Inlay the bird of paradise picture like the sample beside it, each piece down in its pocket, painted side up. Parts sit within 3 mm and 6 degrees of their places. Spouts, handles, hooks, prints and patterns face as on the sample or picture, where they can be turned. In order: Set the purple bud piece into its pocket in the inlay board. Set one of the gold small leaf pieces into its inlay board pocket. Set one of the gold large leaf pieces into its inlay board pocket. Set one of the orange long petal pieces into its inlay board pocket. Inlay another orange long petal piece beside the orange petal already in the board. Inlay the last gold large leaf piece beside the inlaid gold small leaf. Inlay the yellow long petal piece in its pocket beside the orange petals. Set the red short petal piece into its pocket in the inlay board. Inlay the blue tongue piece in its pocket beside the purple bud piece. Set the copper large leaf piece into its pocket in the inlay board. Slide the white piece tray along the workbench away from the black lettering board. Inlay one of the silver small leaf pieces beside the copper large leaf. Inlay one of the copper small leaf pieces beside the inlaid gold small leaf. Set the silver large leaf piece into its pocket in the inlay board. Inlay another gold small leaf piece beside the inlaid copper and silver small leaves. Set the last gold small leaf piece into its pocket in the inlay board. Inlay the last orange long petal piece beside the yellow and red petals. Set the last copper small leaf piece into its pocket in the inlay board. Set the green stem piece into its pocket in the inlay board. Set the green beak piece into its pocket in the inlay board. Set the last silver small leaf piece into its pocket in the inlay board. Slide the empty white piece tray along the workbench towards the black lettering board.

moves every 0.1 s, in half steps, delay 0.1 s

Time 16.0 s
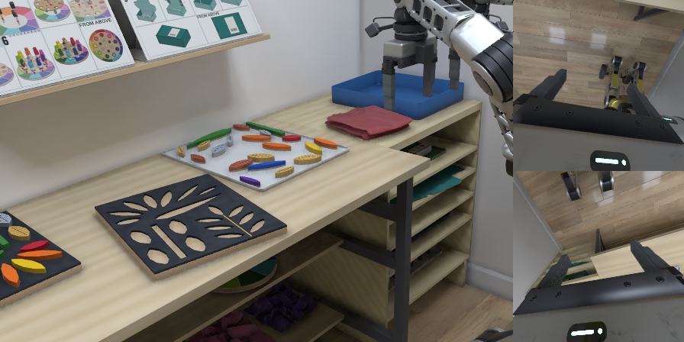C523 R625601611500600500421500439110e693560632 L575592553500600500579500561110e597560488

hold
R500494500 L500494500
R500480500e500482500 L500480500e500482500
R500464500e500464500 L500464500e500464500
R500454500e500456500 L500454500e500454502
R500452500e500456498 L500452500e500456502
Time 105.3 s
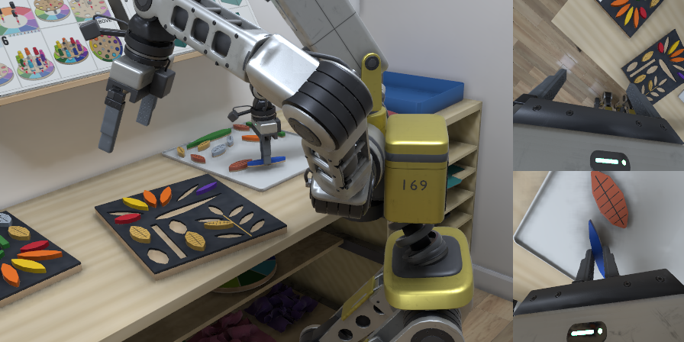C523 R498659653499600500474500597017e570603658 L447573471461591512528500596110e519551423

R449480458500474498500
R436488447500470500500e428474506 Le500502500
R429496442500466502500
R425496440500464502500
R426500438500462500500
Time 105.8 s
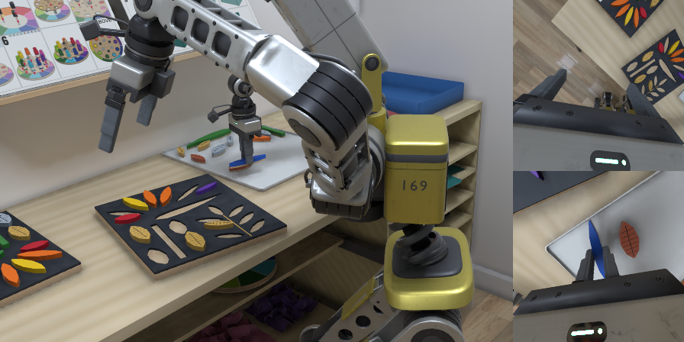C523 R482655640500600500449500586017e549596658 L447573471461591512528500596110e519552423

R426500438500462500500
R426500438498462500500
R424500438498464500500
R425500440500464502500
R429502442500464502500e421486461
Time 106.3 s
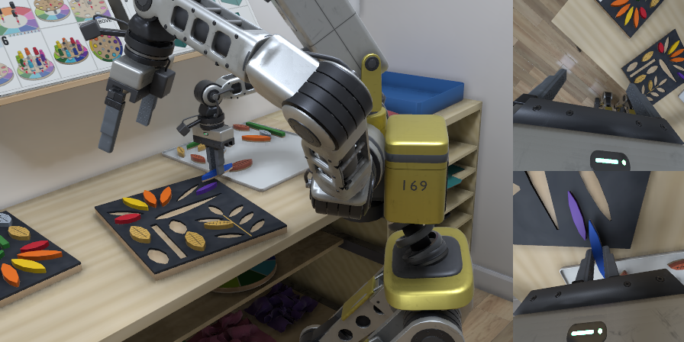C523 R462655623501600500423500563017e525593651 L447573471461591512528500596110e519551423

R436502447500468502500e429490460
R447502458500474502500
R462504470500482500500
R478504482500488500500
R491502493
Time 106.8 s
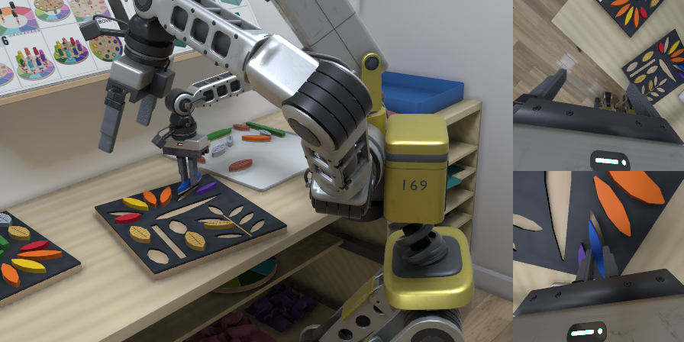C523 R447656611500600500409500542017e511592643 L447573471461591512528500596110e519551423

hold
hold
R500500500
hold
R500508500
R500516498
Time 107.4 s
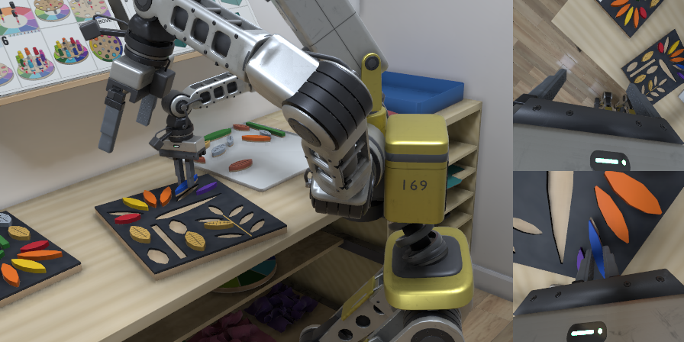C523 R447656611500600500409500541017e511592643 L447573471461591512528500596110e519551423

R500518498
R500514500
R500512500
R500510500
R500506500
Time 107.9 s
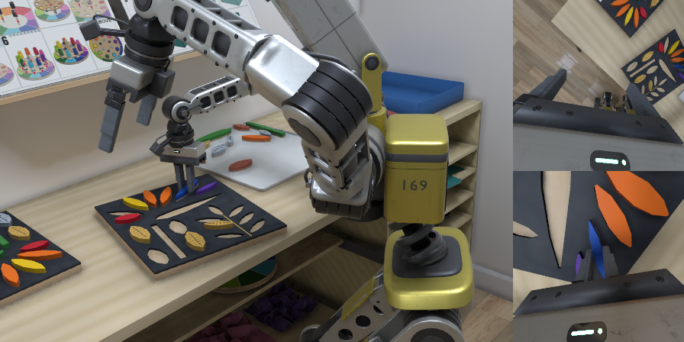C523 R447660610500600500409500541017e510594643 L447573471461591512528500596110e519551423

hold
hold
hold
R500502500500500500510
R500502500500500500508
hold
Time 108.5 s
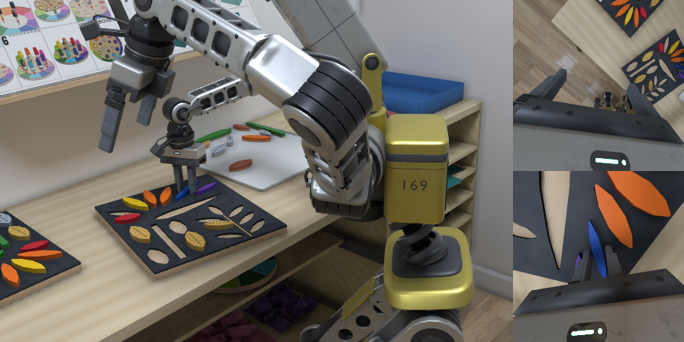C523 R447661610500600500409500541025e510594643 L447573471461591512528500596110e519551423

hold
R500496500
R500482502
R502464504
R510460513500504500500
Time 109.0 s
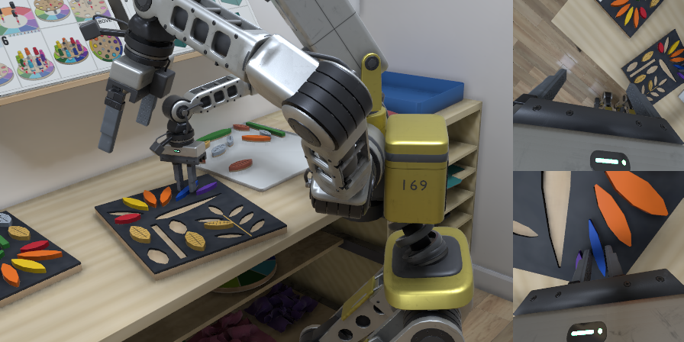C523 R447656611500600500409500541025e511593643 L447573471461591512528500596110e519551423

R519466528500508500526
R534476546500514500500
R545482561500518500500
R553490572500522498500
R555496578500524498500
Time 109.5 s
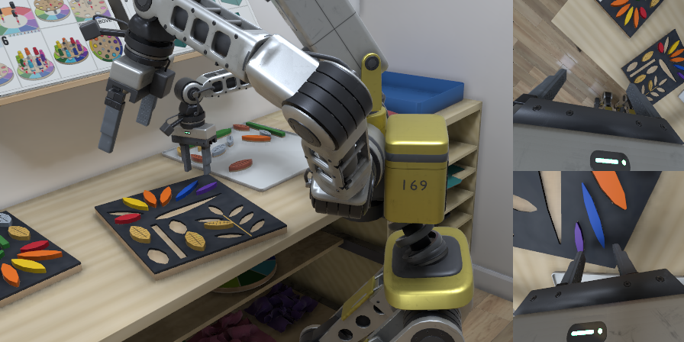C523 R457650624500600500416500554051e524592651 L447573471461591512528500596110e519551423

R558500580500522500500e574504530
R558502580500522500500
R555504578500524500500
R555510578500524500500
R553516572500520500500
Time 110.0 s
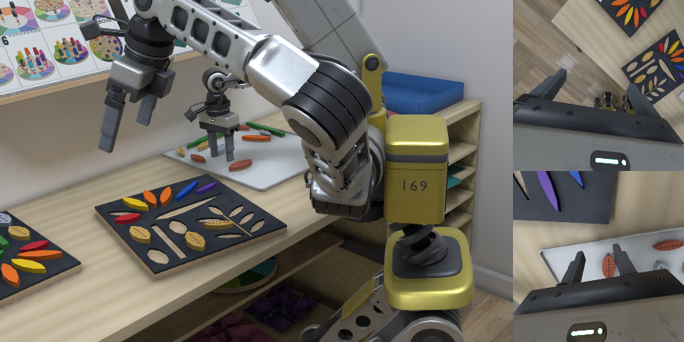C523 R472652646499600499430500571051e544595658 L447573471461591512528500596110e519552423

R546522563502518498500
R534530548502514498500
R524532533500510500500
R512520517
hold
